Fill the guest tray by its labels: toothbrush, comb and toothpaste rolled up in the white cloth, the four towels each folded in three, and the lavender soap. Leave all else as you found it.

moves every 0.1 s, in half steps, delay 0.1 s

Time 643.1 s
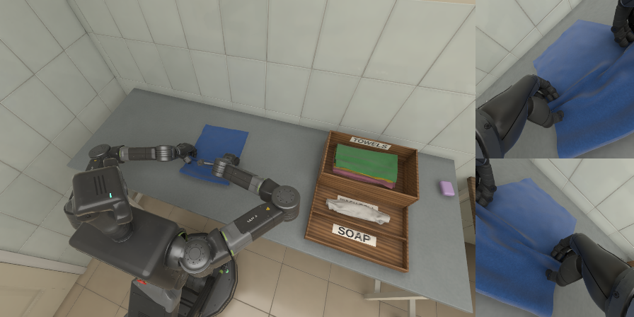C558 R469743396497600503525498597026t516528623i521569625m504569625r487567622l472569609e526681322 L421744412504600500459502409023t515470623i521433625m504431625r487434622l472432609e329703394

Rt500505499r500499500l501499500 Lt500499500m500501500r500502500l501503500
Rt500499500i500499500r500498500l501498500 Lt500501500i500501500r500503500
Rt499497501r500497500l500497500 Lt499503501m500501501l500502500
Rt499496502i500501501m500500501r500498500 Li500499500
Rt499495502 Lt499503501
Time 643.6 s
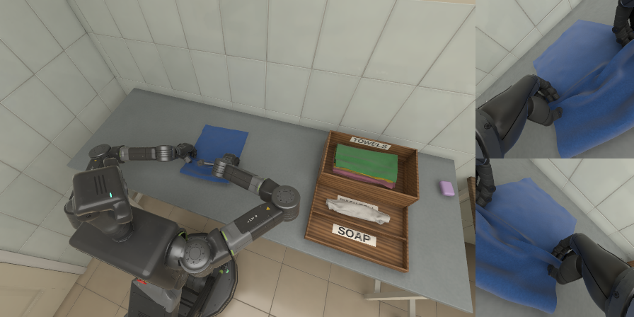C558 R469744396497600503525498597017t516534623i521566625m504567624r487563622l472565609e526681322 L421744413504600500459502409020t516468623i521435625m504432625r487437622l473435609e329703394

Rr500499500 Ll500501500
Rm500499501r500498500l500498500
Lt500503501
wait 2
Lr500501500
hold
Lt500498500i500502500m500501500
Rt500497501i500499500r500502500l500502500 Lt500494499i500504500m500502500
Rr500504500l500504500 Lt501491497i500506499m500503499
Rt500498501r500502500l501503500 Lt500492498m500503500r500501500l500501500
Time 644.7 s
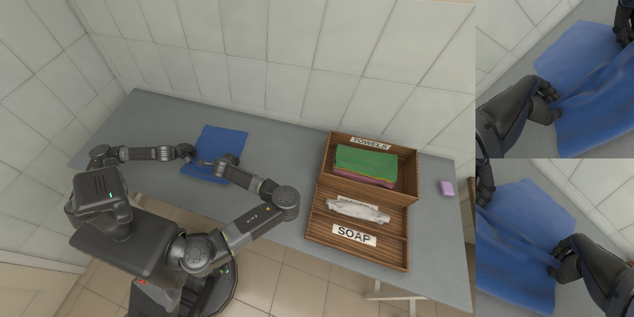C558 R469743396497600503525498597019t515531624i521566625m504566625r487562622l472564609e526681322 L421743413504600500459502409017t516467624i521436625m504434625r487438622l473436609e329703394

Rt500501500i500499500m500499500r500498500l501498500 Lt501489496i499507498m500504499r500502500l500502500
Rt500508498i500495499m500497499r500496500 Lm500504499
Rt501514496i500492498m500496499l500496500 Lt500491497i500507498m500504499
Rt501514496m500496499 Lt500494498i500505499l500501500
Rt501510496i500494498m500497499r500498500 Lt500493498i500506499
